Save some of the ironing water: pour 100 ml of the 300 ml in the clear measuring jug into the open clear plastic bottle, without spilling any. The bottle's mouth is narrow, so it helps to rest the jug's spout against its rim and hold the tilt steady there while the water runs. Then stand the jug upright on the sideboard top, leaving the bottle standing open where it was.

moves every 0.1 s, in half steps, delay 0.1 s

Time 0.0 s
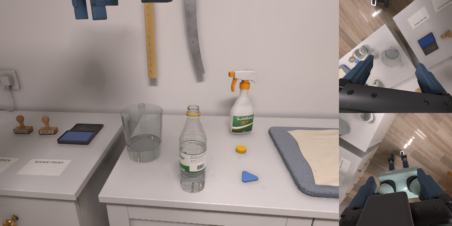C523 R488499318500600500564500423094e470475255 L453504393500600500436500577094e415483341

hold
L500506502498498500500
L498514506494494498500
L496530512488486494500
L496546518482476492500
L496562522472464489500
L496572524464454487492
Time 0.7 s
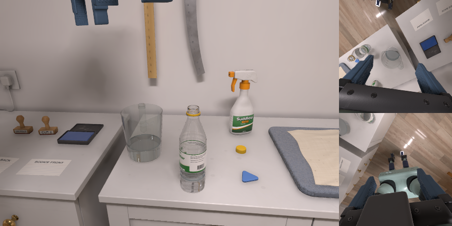C523 R488499318500600500564500423094e470475255 L453511396504599490428510568094e415485344

L497574526458446483500
L499572526456444481490
L498568524454442481500
L500564524454442481492
L500560524452440481500
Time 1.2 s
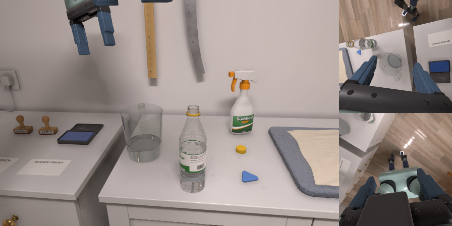C523 R488499318500600500564500423094e470475255 L452525400523592467412534532072e413491353

L503556526454440481492
L503554526454440481500
L505554526454440481492
L505552526454440481500
L505552528454440481492
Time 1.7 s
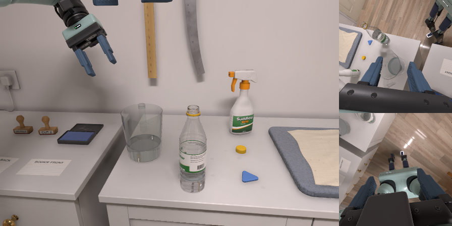C523 R488499318500600500564500423094e470475255 L453537406552572455415548479056e408496359

L503552530454442481500
L503552532454442481493
L503552534452442481500
L503554536454440481494
L503556538454440481500
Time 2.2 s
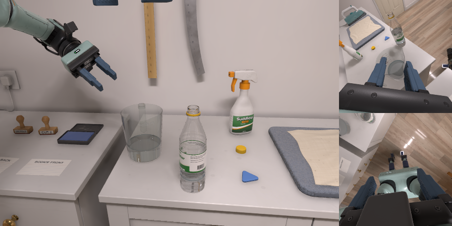C523 R488499318500600500564500423094e470475255 L454548412579548462441542431035e404499363

L501558540454440481497
L501562542454440481500
L501568544452440481500
L503572548454442481500e502528522
L505580550454442483500
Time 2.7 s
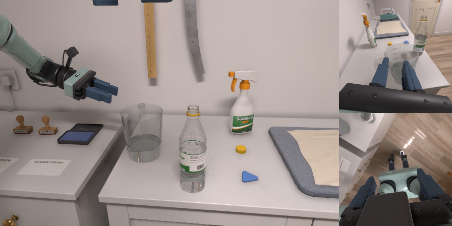C523 R488499318500600500564500423094e470475255 L455561421596527488483518403032e401503367

L509584552460450485500
L517588550470460489500
L523574542482474492500
L527552527
L524528515
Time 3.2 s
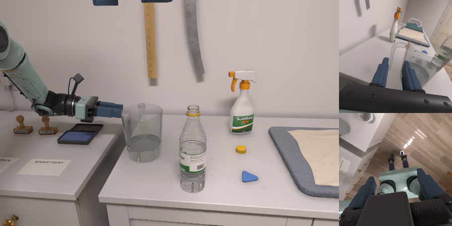C523 R488499318500600500564500423094e470475255 L458577431598517512513494401032e404513373

hold
hold
hold
hold
L510502502
L522504504
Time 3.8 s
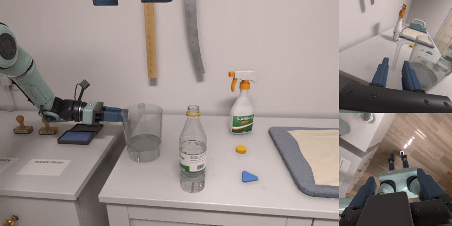C523 R488499318500600500564500423094e470475255 L460580432598517513515493401032e405515374

L544508505
L562512509
L572514509
L570512509
L552510507
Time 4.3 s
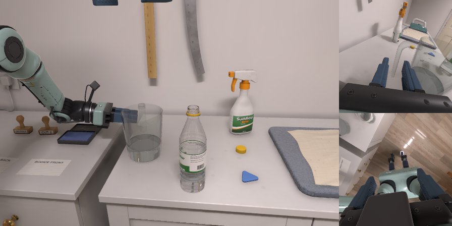C523 R488499318500600500564500423094e470475255 L471582433598517513514493401032e410518375

L538506505
hold
hold
hold
L500500500500500500469
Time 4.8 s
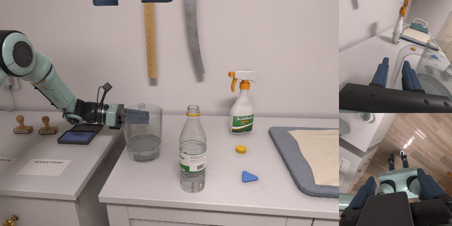C523 R489499318500600500564500423094e470475255 L477583434598517513514493401032e412519375

hold
hold
hold
hold
L500500500
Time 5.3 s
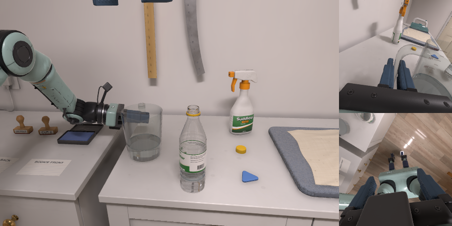C523 R489499318500600500564500423094e470475255 L477583434598518513515494401013e412519375

hold
hold
L500492500
L500482500
L504462500500502500500
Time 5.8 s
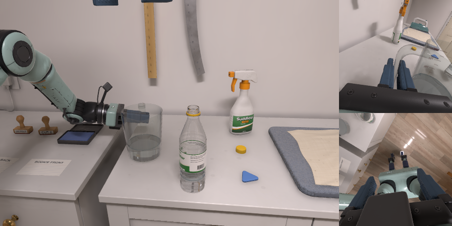C523 R489499318500600500564500423094e470475255 L477583434597518513515494401013e412518374

L512440498502504500500
L528420495510510500500e510462478
L542404493520514500500
L560398491528518501500
L572396489532520501500
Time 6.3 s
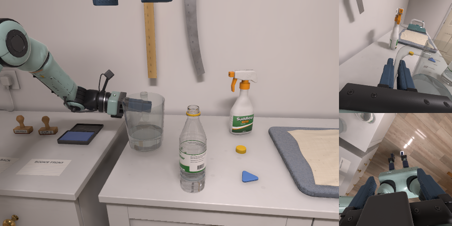C523 R489499318500600500564500423094e470475255 L483567434598518508507505400013e414511370

L580402484532522499500
L582408480534522499500
L582414476534522497500
L581418474536522497500
L581422472536522495500
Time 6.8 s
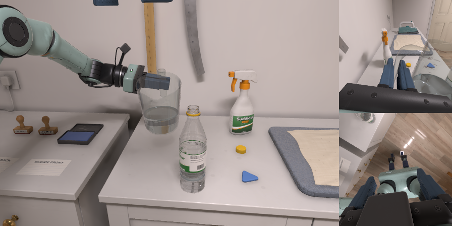C523 R489499318500600500564500423094e470475255 L499550430598517498493529405013e419508367

L581424470536524493500
L581428468536524493500
L581428464536522493500
L583428460534522491500
L583432458532520489500
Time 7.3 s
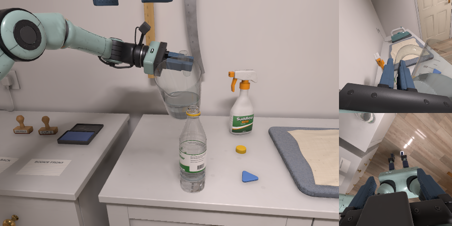C523 R489499318500600500564500423094e470475255 L516534424598516486479555419013e427511366

L575442458526518491500
L561454463520514492500
L539470467514510494500
L521486474
L508494482
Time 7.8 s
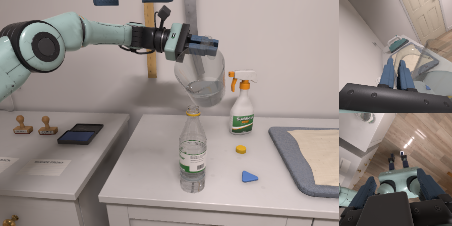C523 R489499318500600500564500423094e470475255 L530524415596513477474570433013e434515365

L502496490500502500500
hold
hold
L498500500500500500500
L498498500
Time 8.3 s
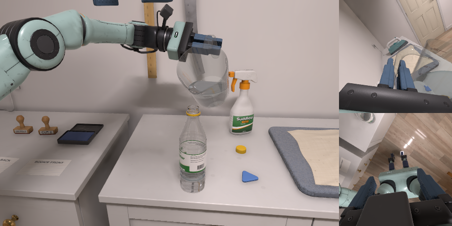C523 R489499318500600500564500423094e470475255 L530524414596513476474570434013e434514365

hold
hold
L500498500
hold
hold
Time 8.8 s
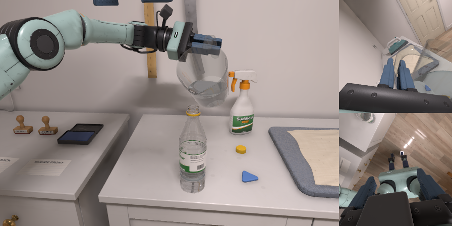C523 R489499318500600500564500423094e470475255 L530524414596513476474570434013e434514365

hold
hold
hold
hold
hold
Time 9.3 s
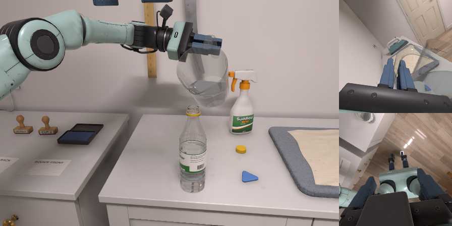C523 R489499318500600500564500423094e470475255 L530524414596513476474570434013e434514365

hold
L498496496500500500500
L498494492502500500500
L496492486506500498500
L494492480510498496500e492464480
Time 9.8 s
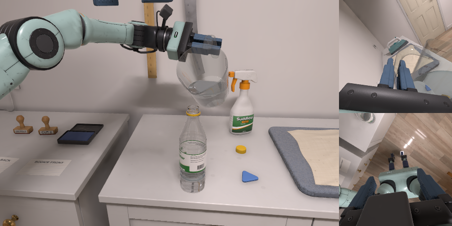C523 R489499318500600500564500423094e470475255 L530524414596513476474571435013e433512364

L492490476512498494500e488458476
L489492474512498496500
L489492474512500496500
L490494478512500496500
L494494482510500496500
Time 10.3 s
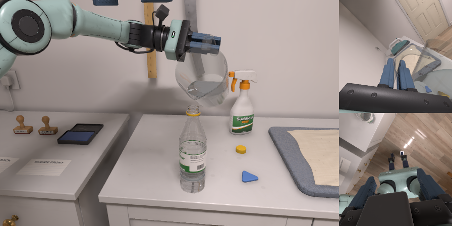C523 R488499318500600500564500423094e470475255 L528522409597512479478578441013e430504359

L494494484508500496500
L496490486508502498500
L496490490508500498500
L498490494506500498500
L498492496504500498500
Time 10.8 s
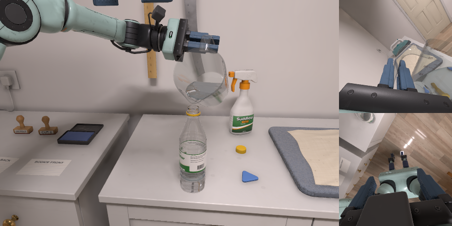C523 R489499318500600500564500423094e470475255 L527521406597511480480583447013e428501358

L498492494504500498500
L498494494
L498494496
hold
L498496498500500500500
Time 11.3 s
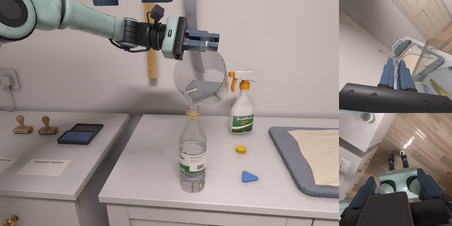C523 R489499318500600500564500423094e470475255 L527520405597510480481584449013e427500357

hold
L500496498502500498500
hold
hold
hold
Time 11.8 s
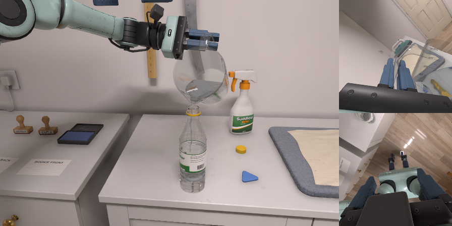C523 R489499318500600500564500423094e470475255 L527520405597510480481585450013e427500357

L498498498
hold
hold
hold
hold
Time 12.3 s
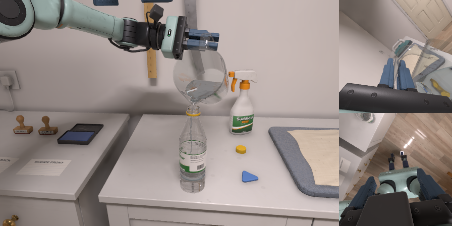C523 R489499318500600500564500423094e470475255 L527520405597510480481585450013e427500357

hold
L500498500500500500500
hold
hold
L498498498500500500500
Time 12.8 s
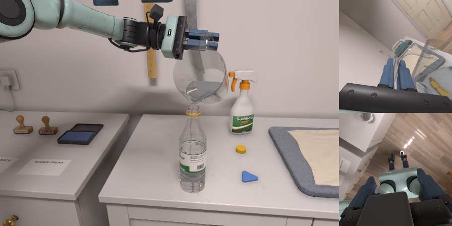C523 R489499318500600500564500423094e470475255 L527520405597510480481585450013e427500357

L498496498
hold
L500496498
L500496498502500500500
hold
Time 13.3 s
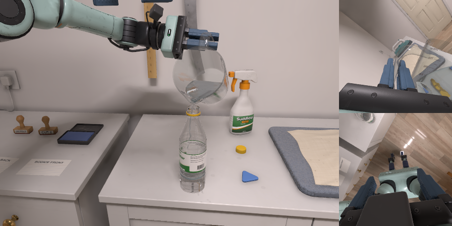C523 R489499318500600500564500423094e470475255 L527519405597510480481585451013e427499357

hold
hold
hold
L498496498
L498496498500500498500
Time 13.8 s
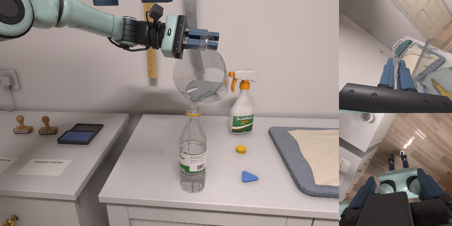C523 R489499318500600500564500423094e470475255 L527519405597510480481586452013e427499356

hold
L500498498
hold
L500498498500500500500
hold
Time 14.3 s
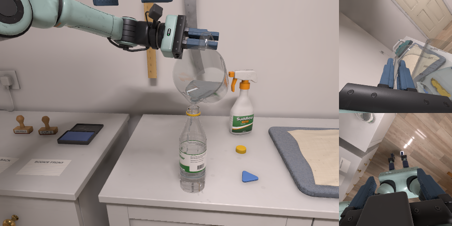C523 R489499318500600500564500423094e470475255 L526519405598509480482586452013e426499356

L500496498502500500500
hold
hold
hold
L498498498
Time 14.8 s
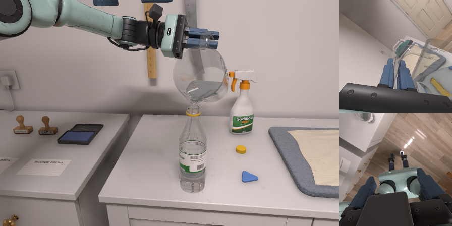C523 R489499318500600500564500423094e470475255 L526519404598509480482586453013e426499356

L498496498
hold
hold
L500498498502500500500
hold
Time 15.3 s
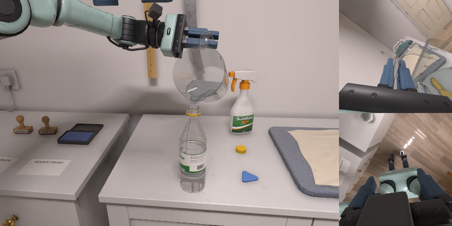C523 R489499318500600500564500423094e470475255 L526518404598509480482586453013e426498356

hold
L498498498
L498496498500500498500
hold
hold
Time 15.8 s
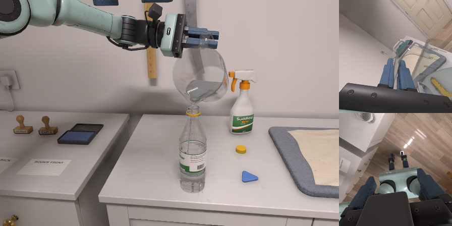C523 R489499318500600500564500423094e470475255 L526518404598509480482587454013e426498356

hold
hold
hold
L500496498502500500500
hold
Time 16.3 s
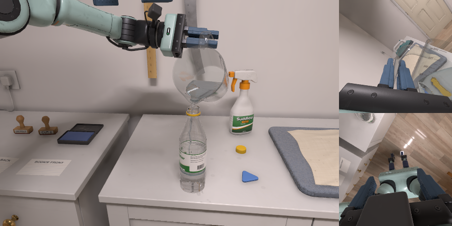C523 R489499318500600500564500423094e470475255 L526518404598509480483587454013e426498356

hold
L498498498
hold
hold
hold
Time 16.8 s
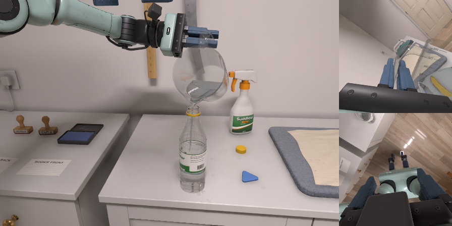C523 R489499318500600500564500423094e470475255 L526518404598509480483588455013e425498356

L500496498
hold
L500496498502500498500
hold
hold
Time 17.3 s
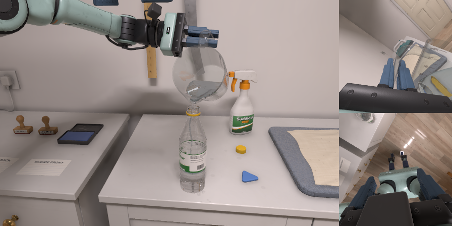C523 R489499318500600500564500423094e470475255 L526518403598509480483588456013e425497355

hold
L498496498
hold
hold
hold
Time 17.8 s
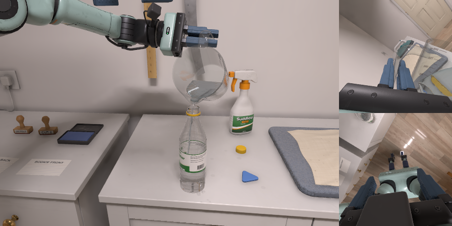C523 R489499318500600500564500423094e470475255 L526517403598508481484588456013e425497355

L500498498502500500500
hold
hold
hold
L498498498
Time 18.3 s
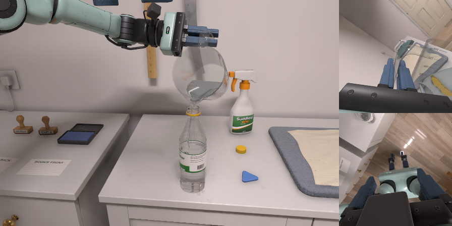C523 R489499318500600500564500423094e470475255 L526517403598509481484589457013e425497355

hold
hold
hold
L500498498
L500496498502500498500
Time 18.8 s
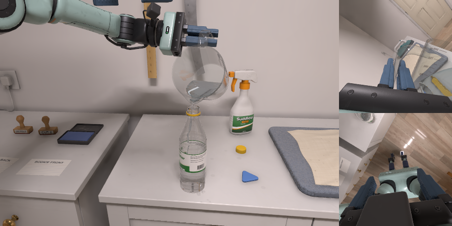C523 R489499318500600500564500423094e470475255 L526517403598509481484589457013e425497355

hold
hold
hold
hold
hold
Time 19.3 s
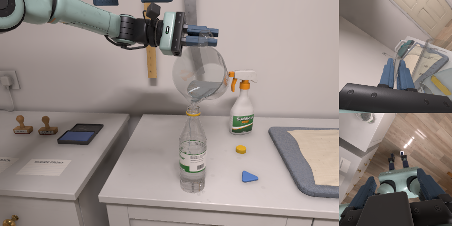C523 R489499318500600500564500423094e470475255 L526517403598508481484589458013e425497355

hold
L500500502498500502500
L502504506494500502500
L504510510488500504500
L504516516484500506500
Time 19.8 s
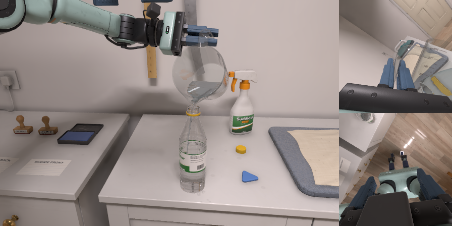C523 R489499318500600500564500423094e470475255 L526518403598509480483588455013e425498356

L506520520480500506500
L506524520478500508500
L508524520476500508500
L506522518480500506500
L504516516484500504500
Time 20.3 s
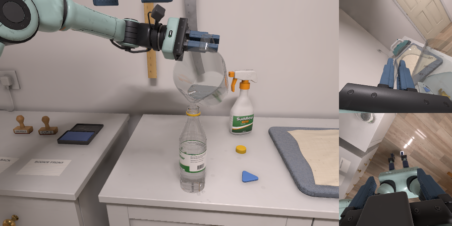C523 R489499318500600500564500423094e470475255 L527522407597511479478580444013e429503359

L504512510488500504500
L502504506
hold
hold
hold
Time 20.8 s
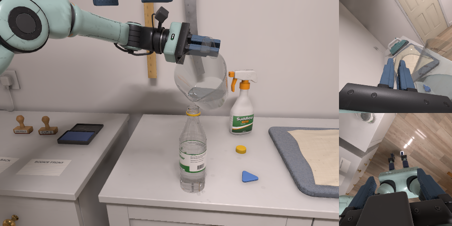C523 R489499318500600500564500423094e470475255 L528524409597512478476576439013e430505360

hold
L500498500498500500500
hold
hold
hold
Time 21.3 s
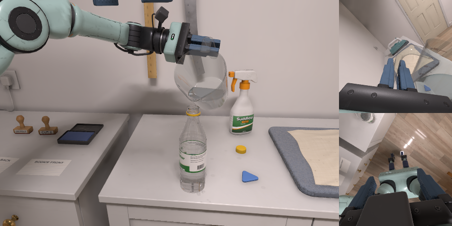C523 R489499318500600500564500423094e470475255 L528524409597512478476575438013e430505360

hold
L500496506498498500500
L498494516494496502500
L485500532490494502500
L467512545484492504500
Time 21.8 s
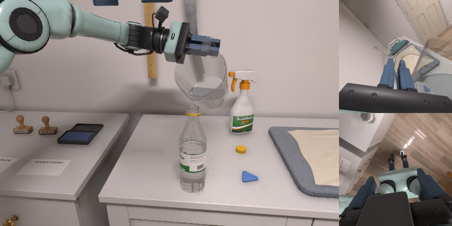C523 R489499318500600500564500423094e470475255 L528524411597512479477574437013e430506361

L447530553476486506500
L433546553470482509500
L423556550466480509500
L421562544464480509500
L423566540462480509500
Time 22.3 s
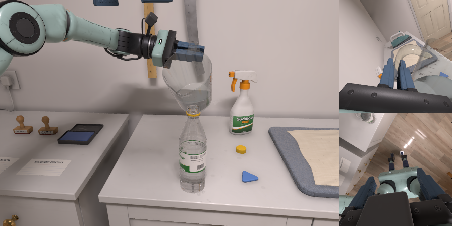C523 R489499318500600500564500423094e470475255 L516532421598514487481560422013e424506364

L425568536460480507500e474494507
L425570534460478507500e476496506
L425572530460478505500
L425576528462478505500
L423578526462478503500
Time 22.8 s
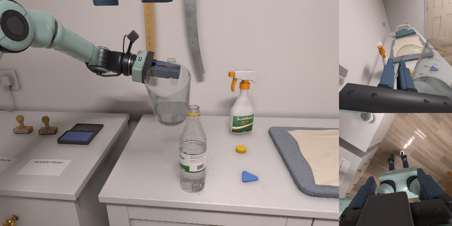C523 R489499318500600500564500423094e470475255 L500547429599517498492535407013e418506366

L422580522460480501500
L422586520460480499500
L426594516460480499500
L432600513462480497500
L446596509468482497500
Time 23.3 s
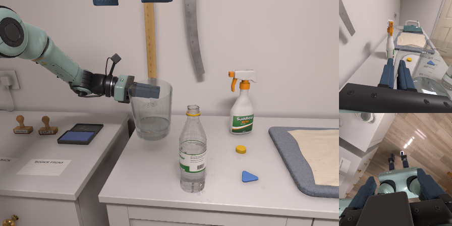C523 R489499318500600500564500423094e470475255 L483567433598518510509505401013e413510370

L460588505474486499500
L476570502484492498500
L488554500e508532516
L496534500
L498522500
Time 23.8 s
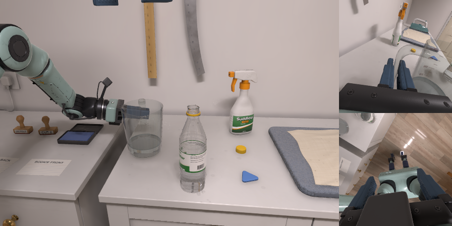C523 R488499318500600500564500423094e470475255 L477581434597518514515494401013e413518374

hold
hold
hold
hold
L500502500500500500518
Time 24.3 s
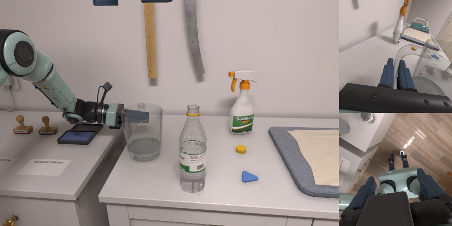C523 R488499318500600500564500423094e471475255 L477583434597518514515494401013e413519374

hold
hold
L500500500
L498500500
L486496496
